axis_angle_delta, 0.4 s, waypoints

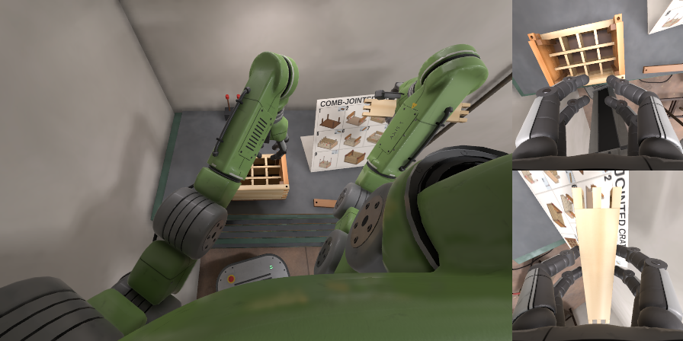R 419 -539 343, 40 -40 -82, 77 -33 54, 43, tips 18 -29 146, 18 30 146, -18 30 146, -18 -29 146. L 419 -140 278, 0 0 -100, -42 -91 0, 24, tips 18 20 147, 18 -20 146, -18 -20 147, -18 20 146. Base. Head -15 62. Camera 96 -20 791, 46 -12 -88, -26 -97 0

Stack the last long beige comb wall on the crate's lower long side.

right position: 0.4 0.2 1.0; rotation: -0.96 0.28 -0.02 0.1; gripper: 2.8; thumb: 0.0 2.5 -0.9; index: 0.0 -3.6 -1.4; middle: 0.0 -3.6 -1.4; ring: 0.0 3.5 -1.4
left position: 0.0 0.0 0.0; gripper: 3.0; thumb: 0.0 0.4 0.0; index: 0.0 -0.3 0.0; middle: 0.0 -0.3 0.0; ring: 0.0 0.3 0.0
base: 0.0 0.0 0.0
